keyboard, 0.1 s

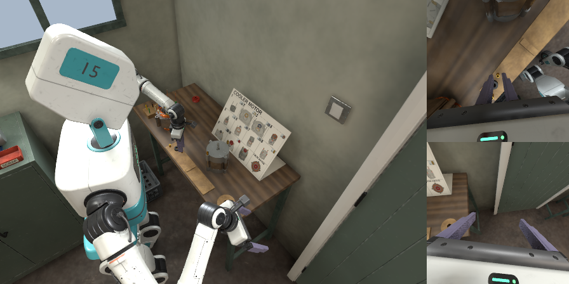R 145 870 390, 58 79 19, 32 0 -95, 128. L -172 1062 940, 0 100 0, -15 0 -99, 24. Camera 1891, 0 73 68, 100 0 0

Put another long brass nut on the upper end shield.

L> f6
